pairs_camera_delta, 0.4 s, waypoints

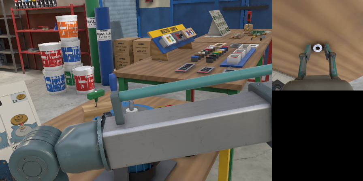R -133 313 460, 5 95 31, 2 31 -95, 42. Base. Camera 451, -5 -95 -31

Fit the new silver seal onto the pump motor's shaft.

position x=+0 y=+0 z=+0 rotation rx=+0.1 ry=+0.0 rz=-0.2 grip=-16 | base forward=+0 left=+0 turn_left=+0.0
